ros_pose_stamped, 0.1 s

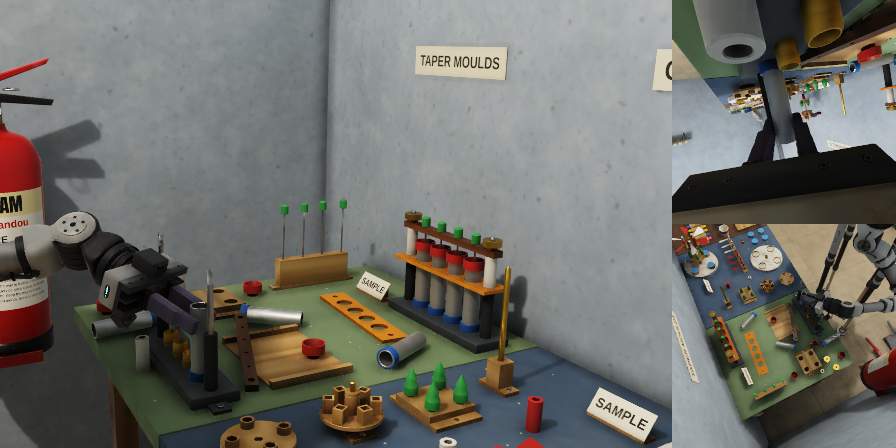R 529 -132 896, -2 -94 -33, 100 -2 0, 25. Base. Camera -181 -710 1237, 86 46 -23, 48 -88 3
pose: {position: {x: 0.5288, y: -0.1324, z: 0.8957}, orientation: {x: 0.582, y: 0.570, z: -0.413, w: 0.407}}
gripper: {position: 0.0248}
base: {forward: 0.0000, left: 0.0000, turn_left: 0.000}

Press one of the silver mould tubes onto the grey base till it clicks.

pose: {position: {x: 0.5289, y: -0.1325, z: 0.8839}, orientation: {x: 0.586, y: 0.573, z: -0.411, w: 0.400}}
gripper: {position: 0.0003}
